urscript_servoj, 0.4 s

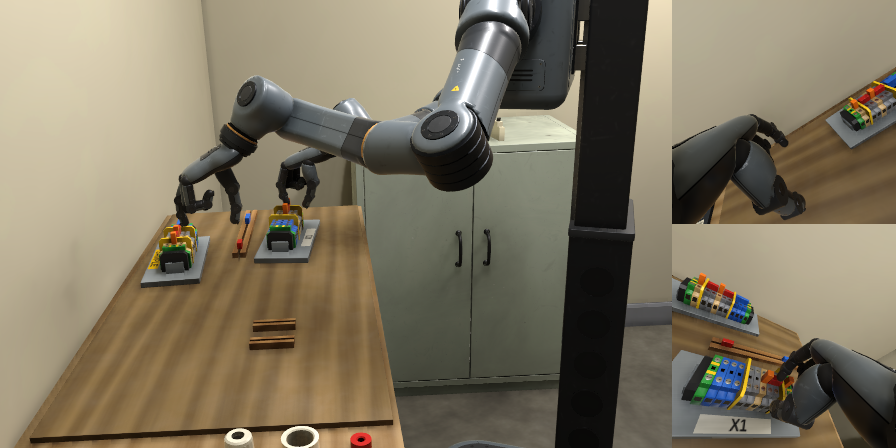R joints 30 19 -67 99 -9 -85 83, 513 38 98, 12 0 -99, 98 -12 12, 15, tips 17 26 123, 26 69 125, 6 44 75, -13 40 66. L joints -3 58 -12 120 22 -75 63, 515 397 174, 1 0 -100, -87 -49 -1, 46, tips 16 -3 123, 27 -89 125, 6 -44 74, -13 -40 66. Torso joints 805. Base. Camera -107 1371 546, 35 -88 -33, -93 -36 -5
servoj([0.5247, 0.3241, -1.1674, 1.7267, -0.1588, -1.4784, 1.4519]) # right
rq_move(216) # right
set_thumb([0.017, 0.026, 0.123]) # right
set_index([0.026, 0.069, 0.125]) # right
set_middle([0.006, 0.044, 0.075]) # right
set_ring([-0.013, 0.040, 0.066]) # right
servoj([-0.0560, 1.0120, -0.2094, 2.0893, 0.3877, -1.3105, 1.0958]) # left
rq_move(132) # left
set_thumb([0.016, -0.003, 0.123]) # left
set_index([0.027, -0.089, 0.125]) # left
set_middle([0.006, -0.044, 0.074]) # left
set_ring([-0.013, -0.040, 0.066]) # left
set_torso([0.805])
set_base([0.000, 0.000, 0.0000])

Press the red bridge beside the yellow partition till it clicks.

servoj([0.5286, 0.3158, -1.1650, 1.7114, -0.1302, -1.4828, 1.4351]) # right
rq_move(196) # right
set_thumb([0.017, 0.019, 0.124]) # right
set_index([0.026, 0.074, 0.125]) # right
servoj([-0.0477, 1.0115, -0.2120, 2.0812, 0.3927, -1.3111, 1.0925]) # left
rq_move(131) # left
set_torso([0.804])
set_base([0.000, 0.000, 0.0007])
